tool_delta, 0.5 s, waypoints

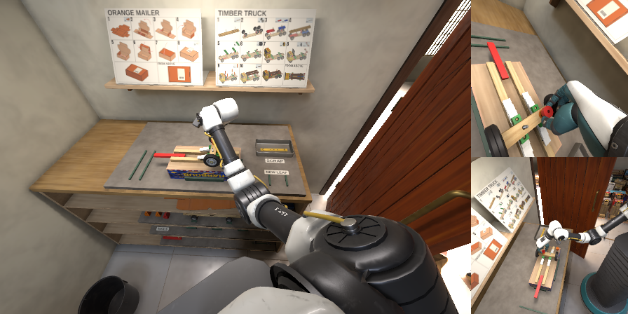R -99 501 594, 0 100 0, -51 0 86, 9, tips 14 29 124, 16 63 125, 7 44 68, -10 40 60, -21 40 54. Base. Head -33 46. Camera 689, 0 72 69, 100 0 0

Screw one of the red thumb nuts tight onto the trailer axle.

R500499500500499633491t504514496i502486495m500500496r500501497l500501497 B500500500
